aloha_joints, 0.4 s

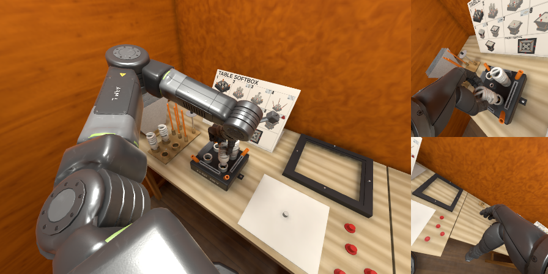R joints 101 59 -52 119 -96 108 -125, 392 -257 1212, 0 0 -100, 100 0 0, 96, tips 15 -12 123, 21 106 124, 4 106 125, -13 107 122, -28 104 102. L joints 113 56 -116 131 69 -104 136, 372 300 978, -1 0 -100, -43 -90 0, 34, tips 16 -20 124, 24 -69 125, 6 -70 125, -10 -43 56, -22 -42 51. Torso joints 301. Base. Head 46 42. Camera 65 60 1397, 49 53 -69, 72 -69 -2
[1.975, 0.981, -2.025, 2.294, 1.202, -1.813, 2.377, 0.36, 0.016, -0.020, 0.124, 0.024, -0.069, 0.125, 0.006, -0.070, 0.125, -0.010, -0.043, 0.056, -0.022, -0.042, 0.051, 1.769, 1.028, -0.912, 2.079, -1.670, 1.893, -2.184, 1.00, 0.015, -0.012, 0.123, 0.021, 0.106, 0.124, 0.004, 0.106, 0.125, -0.013, 0.107, 0.122, -0.028, 0.104, 0.102, 0.301, 0.000, 0.000, 0.000, 0.810, 0.740]

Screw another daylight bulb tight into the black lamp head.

[1.922, 0.966, -2.046, 2.280, 1.158, -1.792, 2.397, 0.20, 0.017, -0.038, 0.120, 0.023, -0.060, 0.123, 0.006, -0.063, 0.123, -0.010, -0.043, 0.055, -0.021, -0.042, 0.051, 1.769, 1.028, -0.912, 2.080, -1.670, 1.893, -2.184, 1.00, 0.015, -0.012, 0.123, 0.021, 0.106, 0.124, 0.004, 0.106, 0.125, -0.013, 0.107, 0.122, -0.028, 0.104, 0.102, 0.301, 0.000, 0.000, 0.000, 0.810, 0.740]
